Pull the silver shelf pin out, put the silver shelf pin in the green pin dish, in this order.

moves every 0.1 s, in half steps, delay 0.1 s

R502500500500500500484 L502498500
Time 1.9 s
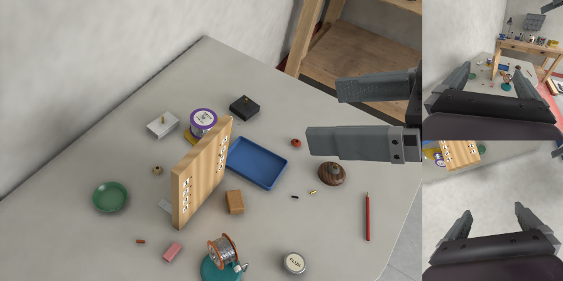C551 R530571325421549537450486414094e580478278 L462615275529507595595506470094e420546216

R502506504504498498500
R502516512510492496478
R501528520518486494500
R503540528526482491483
R503546532530480489500
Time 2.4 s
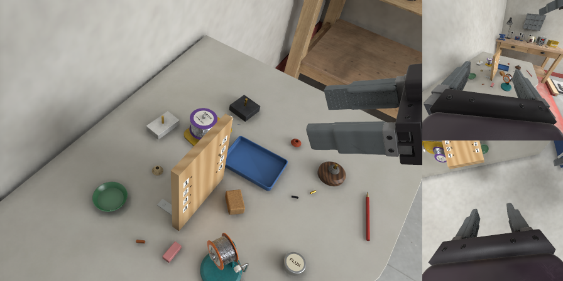C551 R530575328420548536456496410047e580481284 L462615274529507595595506470094e420546216

R501548530530480489484
R501546528530480489500
R501546528532478487500
R501546526532478487500
R501546526530480489500
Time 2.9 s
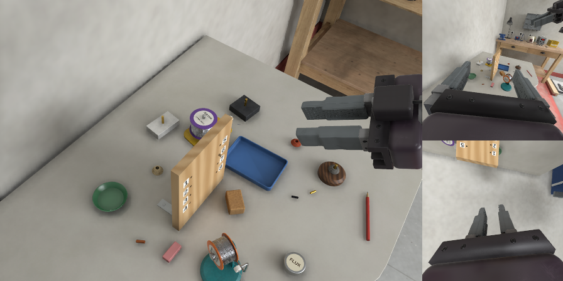C551 R530589336418547534478529407028e579495302 L462615275529507595595506470094e420546216

R501546526530480489500
R501544526530480487500
R501544524530480487500
R501544524530480489500
R499544522530480489500
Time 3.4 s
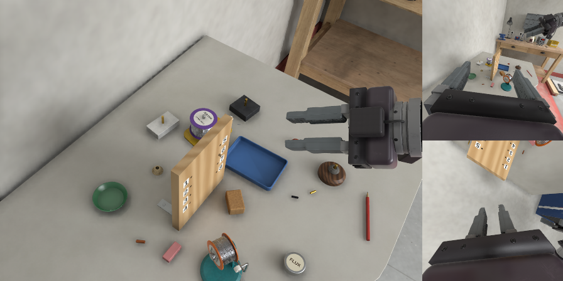C551 R529601343417547531500554416028e579507312 L462615275529507595595506470094e420546216

R499542522532480489500
R499542520532480487500
R499542520530480487500
R499542520530480489500
R499542520530478489500
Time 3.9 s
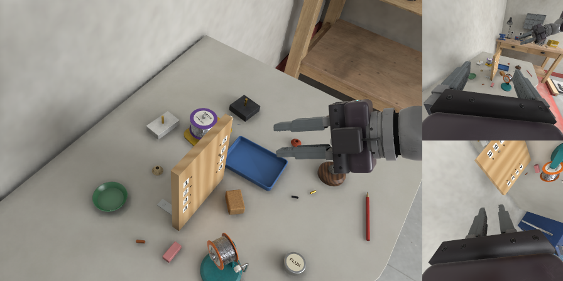C551 R528611348417547528519573434028e578516317 L462615275529507595595506470094e420546216

R500542518530478487500
R500542516530480487500
R500542516530480489500
R500540516530480489500
R500540516532480489500
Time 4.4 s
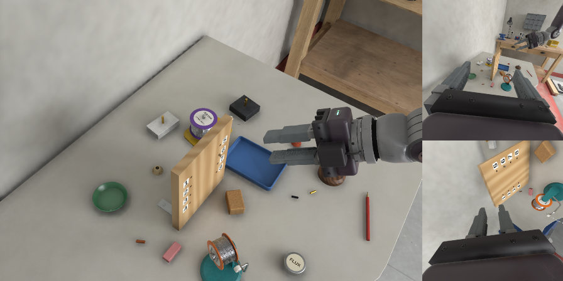C551 R527623353416549525538584462028e578527322 L462615275529507595595506470094e420546216

R498540514530480489500
R498540514530480487500
R498538514530480487500
R498538512530480489500
R498538510530478489500
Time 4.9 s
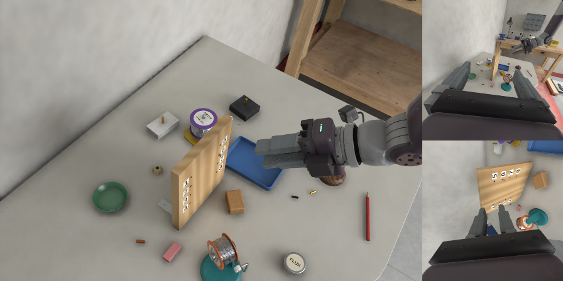C551 R526634358417551523551586494028e577537325 L462615275529507595595506470094e420546216

R500538510532478489500
R498538512532480489500
R498538510530480489500
R498536508530480487500
R498536508532480487500
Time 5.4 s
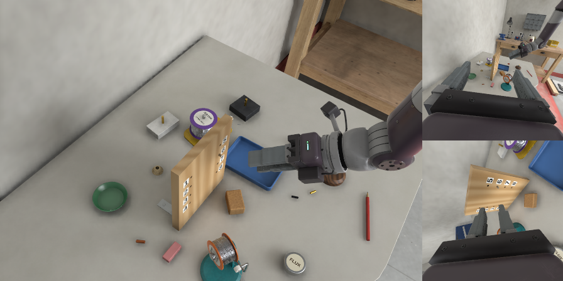C551 R525644361418554521558577528028e575547326 L462615275529507595595506470094e420546216

R498536508530480489500
R496536506530478489500
R496536508530478489500
R496534506530480489500
R498534504530480489500
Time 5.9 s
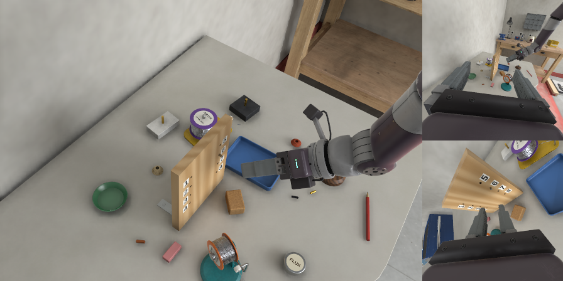C551 R523654363420557520556559558028e574557326 L462615275529507595595506470094e420546216

R498530504528482489500
R498522502520488493500
R500512500512494496500
hold
hold
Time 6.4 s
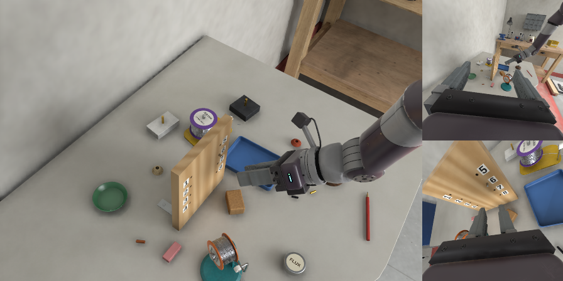C551 R522660364422558521552542574028e573563325 L462615275529507595595506470094e420546215

R502498500500500500500
hold
R498498502500500500494
R488494508
R476492517
R467492523
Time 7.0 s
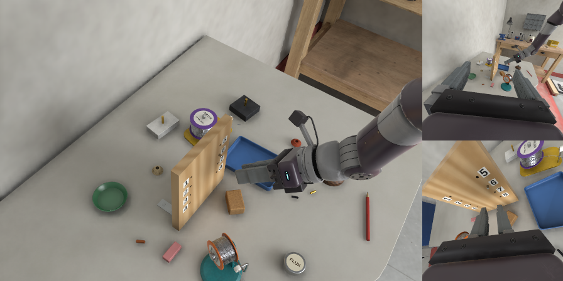C551 R520660365422558521552542574022e572563325 L462615275529507595595506470094e420546215

R463492525
R469494521
R478496515
R486498510
R492496508
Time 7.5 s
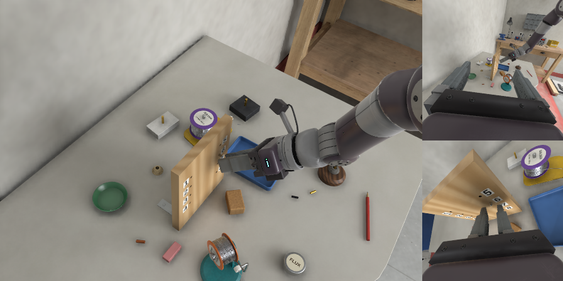C551 R512659371422558521552543574022e567565326 L462615275529507595595506470094e420546215

hold
hold
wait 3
R504498498
hold
hold
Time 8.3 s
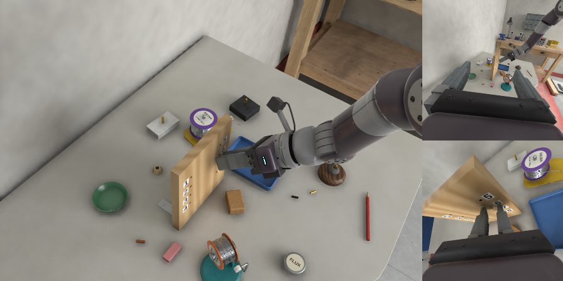C551 R511658372422558522552542574022e566565326 L462615275529507595595506470094e420546215

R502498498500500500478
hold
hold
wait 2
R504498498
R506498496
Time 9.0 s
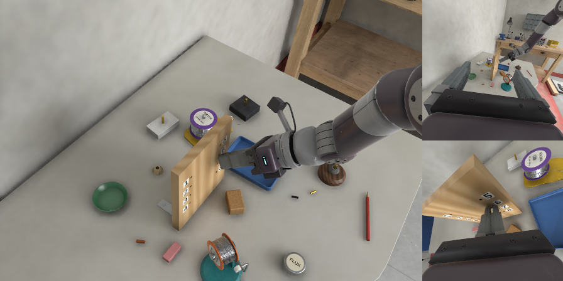C551 R511658372422558521552542574004e566565326 L462615275529507595595506470094e420546215

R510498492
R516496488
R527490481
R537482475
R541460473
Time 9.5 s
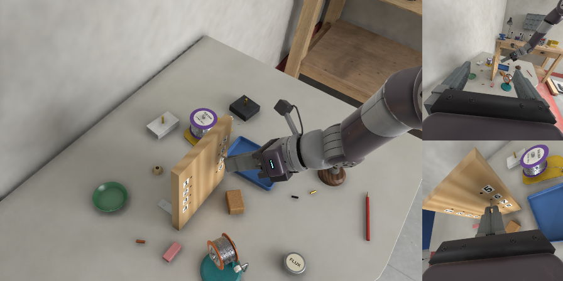C551 R516657368422558522552542574005e569561325 L462615275529507595595506470094e420546215

R541436471
R535416475
R527406481
R518404486
R514402490
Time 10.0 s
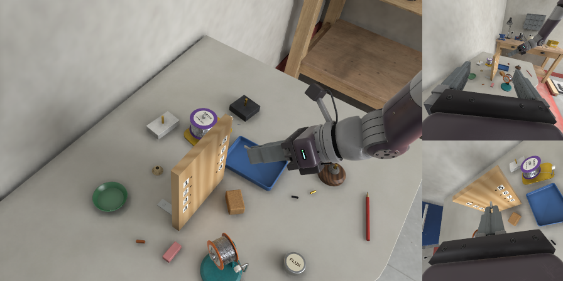C551 R524636363422559522553542574004e574540321 L462615275530507595595506470094e420546216

R510414492
R508432494
R504458498
R502480500
hold
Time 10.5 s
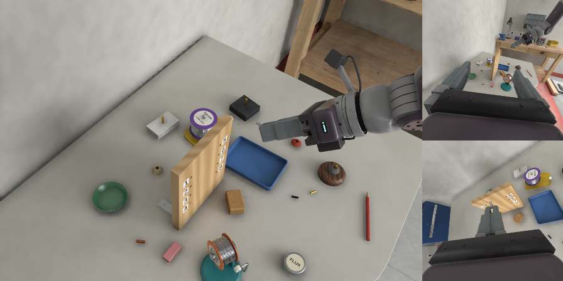C551 R526622361422559522552542574004e576527318 L462615275529507595595506470094e420546216

hold
B501500501
B506499510
B515497524
B526495540
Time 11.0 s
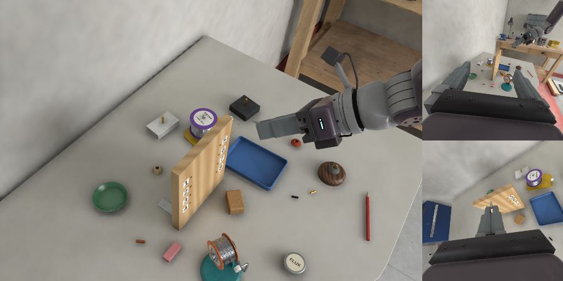C551 R523621362421558520551542575004e575527319 L461615274528507596596506472094e420546215

B534494554
B541493565
B546493572
B547493574
B545493571
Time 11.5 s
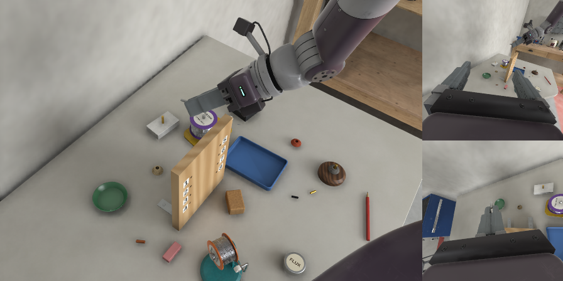C551 R485622375419559500531542585004e544527345 L446615275504507600600506496094e420546206

B541493565
B534494554
B526496541
B515497524
hold
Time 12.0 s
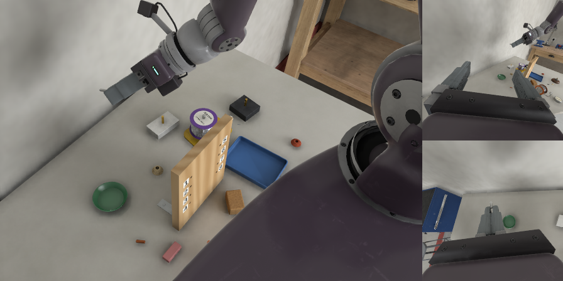C551 R456622378420559486516542589004e520527358 L434615272486507599599505513094e422546200

hold
hold
hold
hold
hold
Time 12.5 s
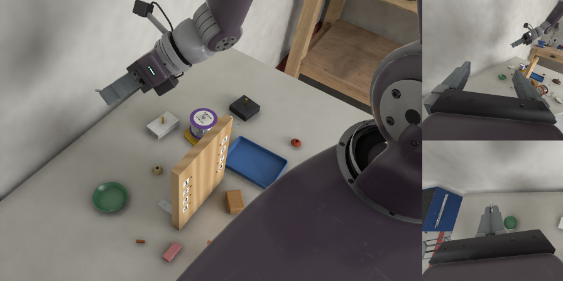C551 R456622377420558486516542589004e520527359 L435615271486507599599506513094e422546200

hold
hold
hold
R502516494506494502500
R500540490512486502500
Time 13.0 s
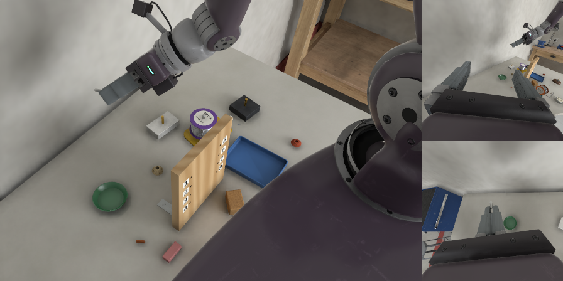C551 R456622377420558486515542590004e520527359 L435615272486507599599506513094e422546200

R496568482518478504500
R497588476522474505500
R497602472524474503500
R499602472524474499500
R503596474524476491500
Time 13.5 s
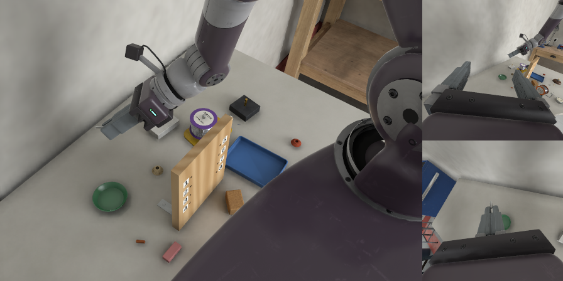C551 R454643372422559479494526596004e516544361 L435615272486507599599506513094e422546200

R505588478524476485500
R505582480525476481500
R503576480525476479500
R504568484525476479500
R504558486523476481500
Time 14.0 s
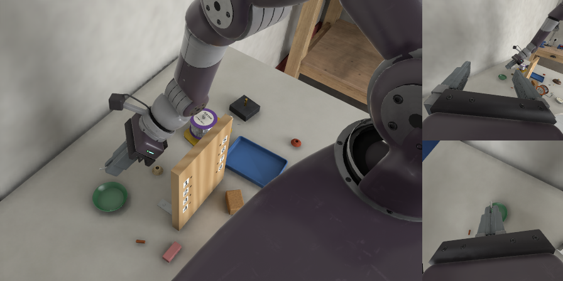C551 R454666366437574477475508596004e510559359 L435615272486507599599506513094e422546200

R506538492518482484500
R504522496512486490500
R504510498506492494500
hold
hold
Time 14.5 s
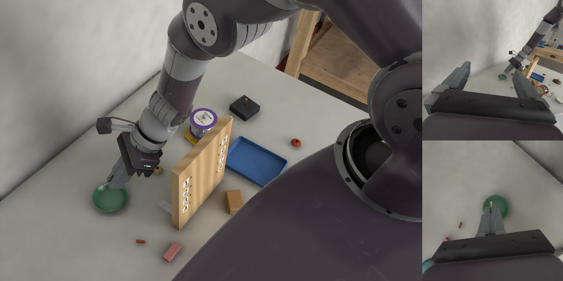C551 R454674365448583479463500593004e505563356 L435615272486507599599506513094e422546200

R498512500504500490500
R496528502509500480500
R496536500511500472500
R496536502513500470500
R498532502513500472500
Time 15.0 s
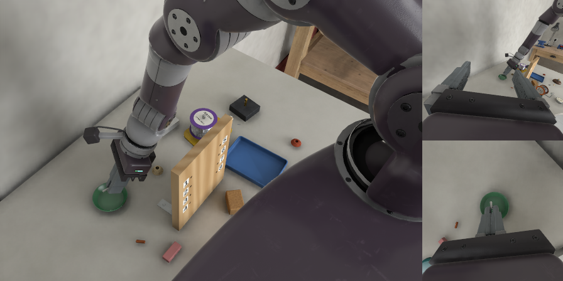C551 R453680365461591484463501593004e500564355 L435615272486507599599506513094e422546200

R502530502511500476500
R502524502508500484500
R502518500504500492500
R502512500
R502508500
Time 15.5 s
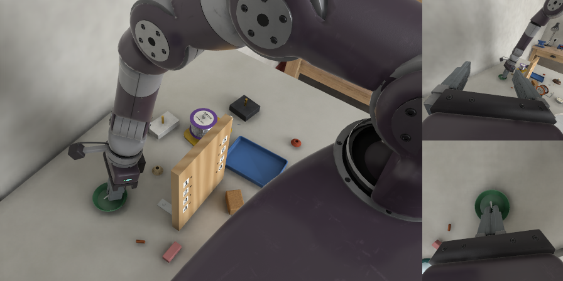C551 R453687365476596490463500593004e490568354 L435615272486507599599506513094e422546200

R502504500
hold
hold
R504498500500500500512
hold
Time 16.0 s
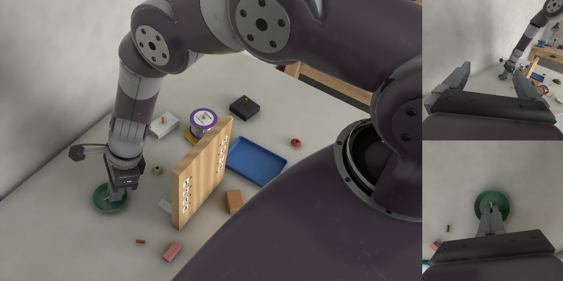C551 R453688365475596490463500593017e490569354 L435615272486507599599506513094e422546200

hold
hold
R502496500
R502486500
R502474500500500502519
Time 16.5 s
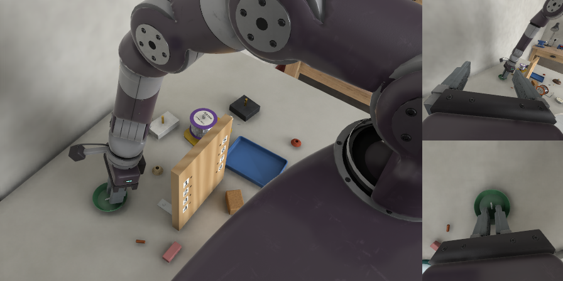C551 R453687365476596490463500593016e490569354 L435615272486507599599506513094e422546200

R504466500498500508500
R506460500494500514531
R508456502491500520500
R510452504491500524520
R516446506489500528500
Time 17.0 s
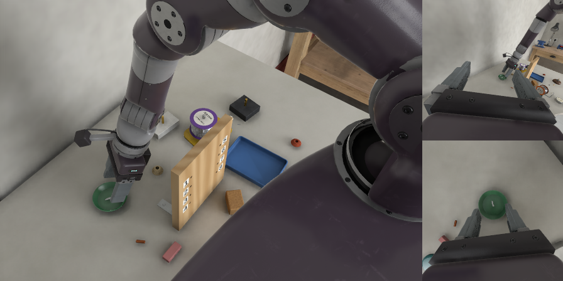C551 R454676366463592486463499593075e498560355 L435615272486507599599506513094e422546200

R520442507487500528519
R520452509489500524500
R518468506492500518500
R512484504494500512500
hold
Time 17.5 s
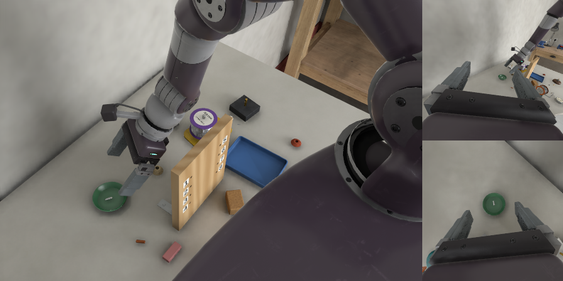C551 R458666367448583480463499593094e507556358 L435615272486507599599506513094e422546200

hold
hold
hold
hold
hold
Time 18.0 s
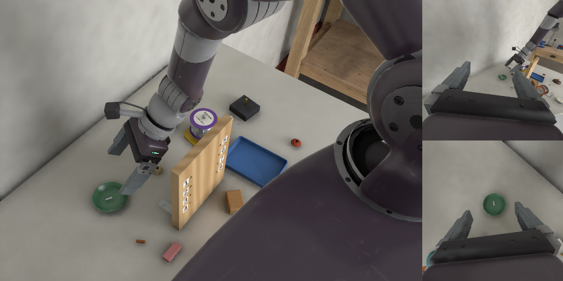C551 R458666367447582479463500593094e508556358 L435615272486507599599506513094e422546200

hold
hold
hold
hold
hold
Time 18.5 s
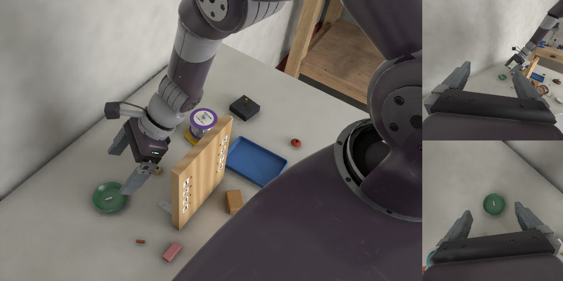C551 R458666367447582479463500593094e508556358 L435615272486507599599506513094e422546200

done
